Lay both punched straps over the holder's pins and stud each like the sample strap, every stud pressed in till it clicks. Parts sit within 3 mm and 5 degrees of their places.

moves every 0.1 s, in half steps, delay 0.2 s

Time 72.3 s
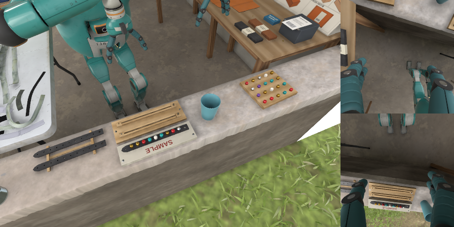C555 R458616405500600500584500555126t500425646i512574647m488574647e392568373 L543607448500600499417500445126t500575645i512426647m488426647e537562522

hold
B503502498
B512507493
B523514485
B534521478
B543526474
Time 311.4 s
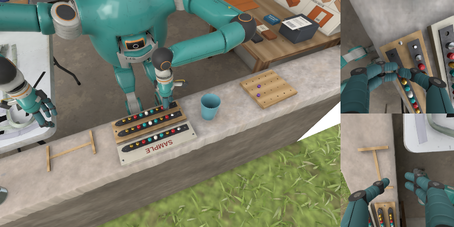C555 R391639346501600501464499593033t500475645i512524646m488524647e335566393 L495657374500600500494500400001t500511629i512493631m488492631e563596406

L500502500500498500500
hold
hold
hold
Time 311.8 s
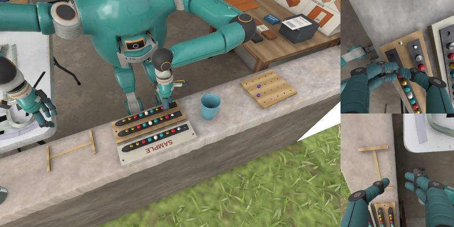C555 R391639346501600501464499593033t500475645i512524646m488524647e335566393 L495658374500600500495500400001t500511629i512493631m488492631e563597406

L500504500
L498508500
L498510500
L500510498
L500514498
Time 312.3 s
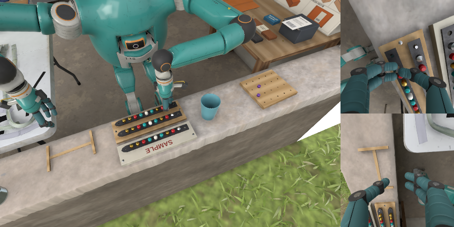C555 R391639346501600501464499593033t500475645i512524646m488524647e335566393 L494659374500600500495500400001t500511629i512493631m488492631e563597406

L500516500
hold
hold
L500512500
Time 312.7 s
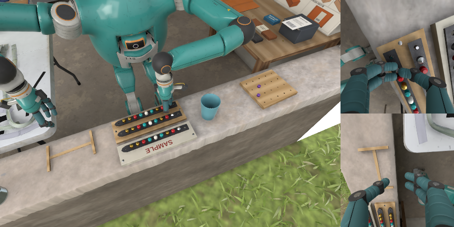C555 R391639346501600501464499593033t500475645i512524646m488524647e335566393 L494661374500600500495500400001t500511629i512493630m488493630e562599406

L500518500
L500520502
L500522502
hold
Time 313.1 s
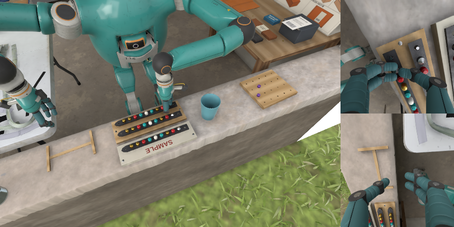C555 R391638346501600501464499593033t500475645i512524646m488524647e335566393 L495661374500600500495500400001t500511628i512493629m488493629e562599406

hold
L500510500
L500502500i500502501
L500500500t500499501i500500501m500500501
Lt500503501i500496501m500496501
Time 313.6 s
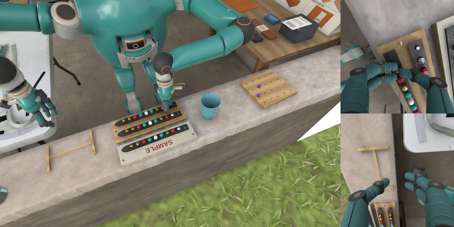C555 R391639346501600501464499593033t500475645i512524646m488524647e335566393 L495662374500600500495500400001t500511628i512493629m488493629e563599406

Lt500505501i500493501m500493501
Li500493501m500492501
Lt500503500i500492501m500492501
Li500493502m500493502
